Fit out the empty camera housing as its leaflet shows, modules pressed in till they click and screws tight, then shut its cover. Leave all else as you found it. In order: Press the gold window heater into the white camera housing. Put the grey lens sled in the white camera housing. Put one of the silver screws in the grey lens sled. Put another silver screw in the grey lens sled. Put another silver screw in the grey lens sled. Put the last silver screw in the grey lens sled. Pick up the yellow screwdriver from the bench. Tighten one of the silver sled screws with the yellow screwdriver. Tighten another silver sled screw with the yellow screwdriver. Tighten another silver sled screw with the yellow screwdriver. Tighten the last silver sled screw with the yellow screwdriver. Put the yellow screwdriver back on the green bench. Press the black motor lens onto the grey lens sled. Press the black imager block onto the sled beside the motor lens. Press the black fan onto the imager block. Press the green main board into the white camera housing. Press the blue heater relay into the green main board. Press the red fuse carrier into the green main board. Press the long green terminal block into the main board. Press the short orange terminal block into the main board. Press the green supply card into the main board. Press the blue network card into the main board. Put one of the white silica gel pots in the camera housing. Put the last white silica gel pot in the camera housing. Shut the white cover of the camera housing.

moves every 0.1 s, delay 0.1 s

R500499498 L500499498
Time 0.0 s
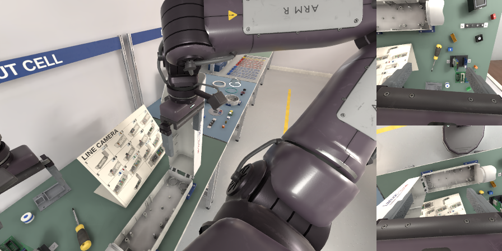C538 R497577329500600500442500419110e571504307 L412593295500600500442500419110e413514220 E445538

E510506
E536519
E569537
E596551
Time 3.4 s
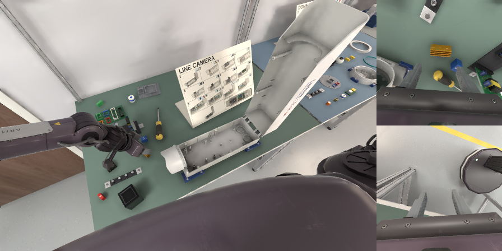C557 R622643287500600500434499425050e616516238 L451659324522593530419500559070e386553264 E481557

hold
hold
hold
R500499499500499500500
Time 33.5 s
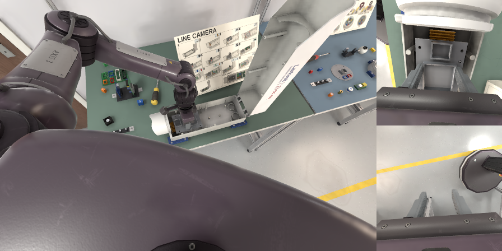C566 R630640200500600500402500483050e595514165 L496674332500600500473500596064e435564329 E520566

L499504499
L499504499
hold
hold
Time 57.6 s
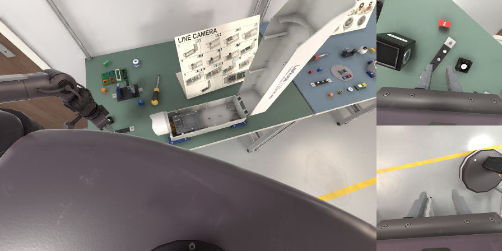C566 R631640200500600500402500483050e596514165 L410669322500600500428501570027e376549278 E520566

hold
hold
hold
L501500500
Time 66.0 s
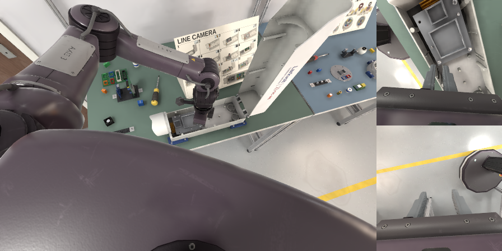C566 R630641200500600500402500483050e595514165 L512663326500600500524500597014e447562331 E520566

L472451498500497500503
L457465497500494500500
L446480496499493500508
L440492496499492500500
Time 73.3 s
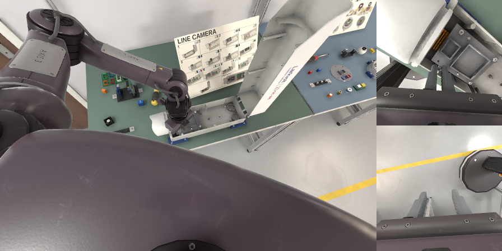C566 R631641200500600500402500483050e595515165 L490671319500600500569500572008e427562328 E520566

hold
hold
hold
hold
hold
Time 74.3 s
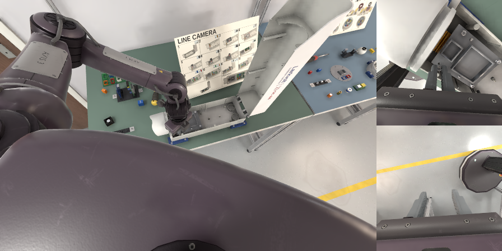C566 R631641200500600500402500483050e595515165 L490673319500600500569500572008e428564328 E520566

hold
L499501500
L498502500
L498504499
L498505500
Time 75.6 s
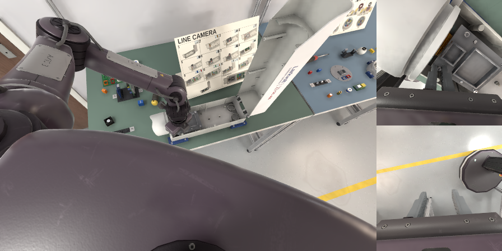C566 R631641200500600500402500483050e596515165 L490677319500600500569500572008e429566327 E520566

L499500499500500499506
hold
hold
hold
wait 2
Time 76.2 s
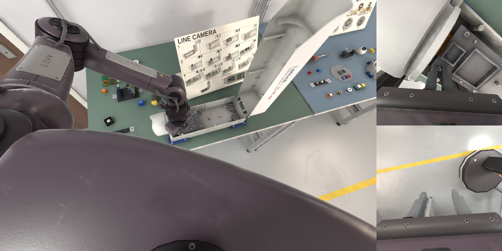C566 R631641200500600500402500483050e596515165 L490677319500600500569500572008e428566327 E520566

L499500500
L499495500
L499486500
L499474500e497486502
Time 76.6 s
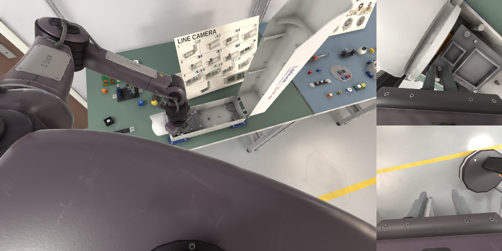C566 R631641200500600500402500483050e595515165 L490677319501600500569500572014e428566327 E520566

L499464500e495478503
L498458499
L499455499
L496458504500502501500
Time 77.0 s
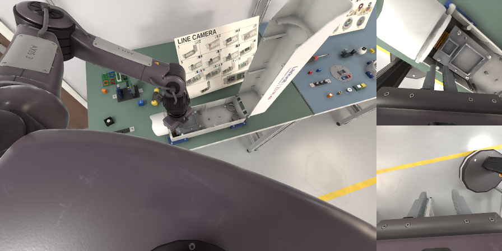C566 R631641200500600500402500483050e596515165 L490662319501600500569499572014e424557328 E520566

L490465514500506501500
L483477527499511500515
L476490541498516499500
L471498549499519499528
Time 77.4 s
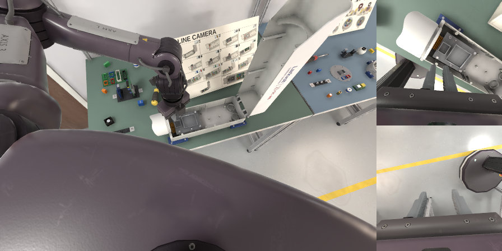C566 R630641200500600500402500483050e595515166 L486647326500600500576500565014e417549327 E520566

L470500551499520500500e490492495
L471500550499521500533e495492498
L471499550499521499500e498495499
L471500550500520499500e505494502
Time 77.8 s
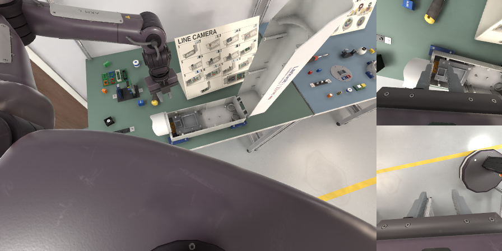C566 R631641200500600500402500483050e596515165 L474646348501600497592501539036e412546323 E520566

L471501550500520500500e511495506
L473510546500518500500
L477527538500516500500
L483539528500512500500
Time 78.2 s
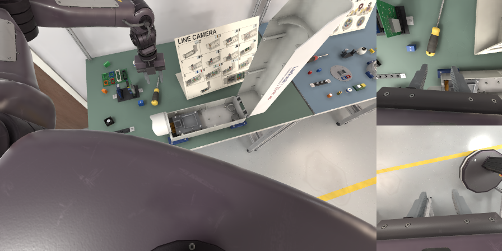C566 R631641200500600500402500483050e596515165 L462648370500600495599500511047e416545325 E520566

L489544518500508500500
L494540509500505500500
L497530502
L499517499501501500500
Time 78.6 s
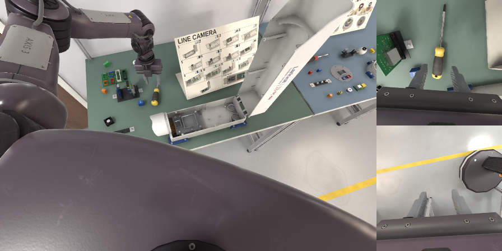C566 R631641199500600500402500483050e596515165 L456666380500600494600500497047e427555328 E520566

L499506498
hold
hold
hold
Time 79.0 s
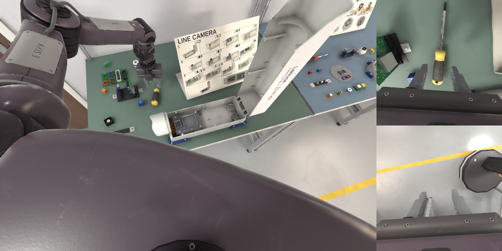C566 R631641199500600500402500483050e596515165 L456671380500600495600500496047e428557329 E520566

L500509500
L500517500
L500521500
L500521500
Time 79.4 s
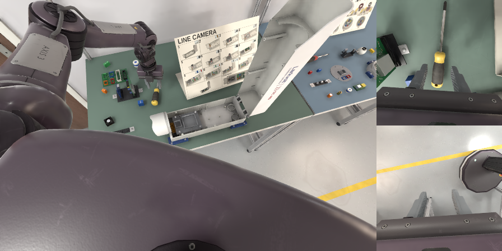C566 R631641199500600500402500483050e596515165 L456674380500600495600500496047e430560329 E520566

L499519499
L499516499
L499514499
L499511499501500500471
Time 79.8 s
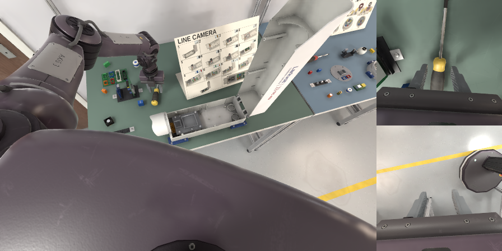C566 R631641199500600500402500483050e595515165 L456683380500600495600500496047e435567328 E520566

L499506499
hold
L499500499
hold
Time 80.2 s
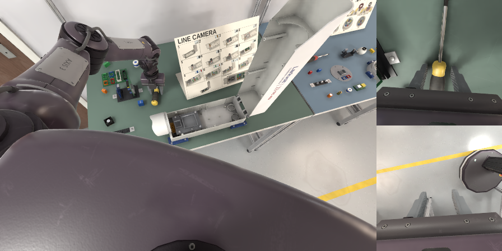C566 R631641199500600500402500483050e596515165 L456686380500600495600500496041e437569328 E520566

hold
hold
hold
L499489499
L501478498499500499500
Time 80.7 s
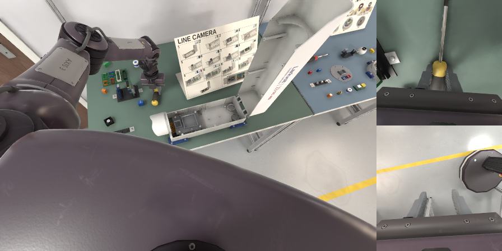C566 R631641199500600500402500483050e596515165 L456687380500600495600500496026e437569328 E520566

L510470492498496497500
L522468484497491496500
L534467477496487495500e487482501
L543468472494485493500e489486499
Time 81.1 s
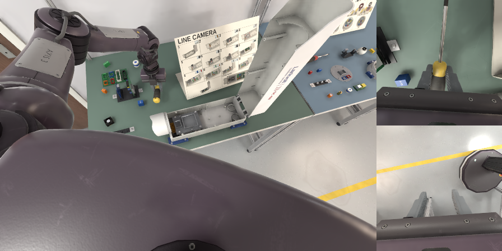C566 R631641199500600500402500483050e596515165 L462675377504600493600497503026e429561328 E520566

L547469470493484492500e490490497
L548469470493483492500
L547469471494483492500
L547469471494483491500
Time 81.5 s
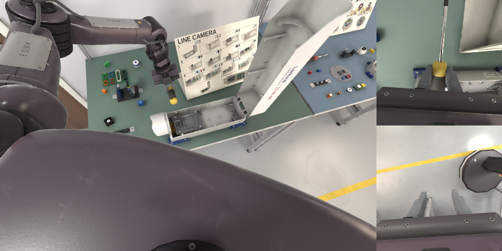C566 R631641199500600500402500483050e596515165 L482661364517598487595487528026e424556328 E520566

L546469470494483491500
L546469471494483492500
L546469471493483492500
L547468472493484492500e503501501
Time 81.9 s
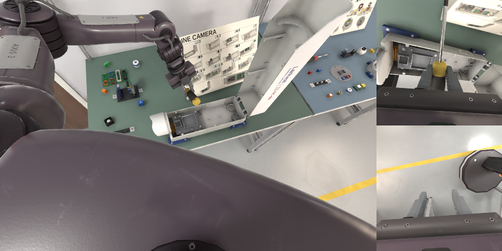C566 R631641199500600500402500483050e596515165 L503647352533593485582480553026e420557326 E520566

L547468472494484492500e505501502
L547468472494483492500e507503502
L546468472494483492500e511505503
L545469472494483492500e514505504
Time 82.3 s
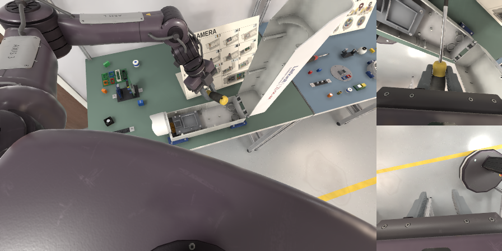C566 R630641200500600500402500483050e595515165 L525633339547587487563477574026e422557327 E520566

L542471474495484492500e515506504
L538473478495486493500e516505504
L528479483496490494500e515504503
L517486489497493496500e511502502
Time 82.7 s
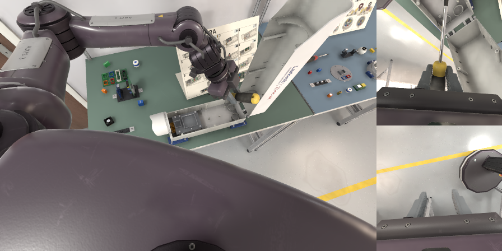C566 R630641200500600500402500483050e595515165 L544620328559580493540478589026e429560329 E520566

L507493494e506499502
Le503499501
hold
hold
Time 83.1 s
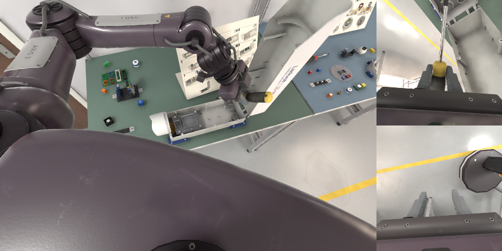C566 R630641200500600500402500483050e595514165 L549617325562578494534480592026e431560330 E520566

hold
hold
L499499499 B498503503
B492513513
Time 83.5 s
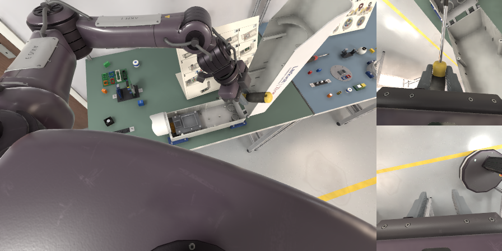C566 R630641200500600500402500483050e595515165 L549617325562578494534480592026e431560330 E520566

B484526526
B476537536
B472544542
B471546544
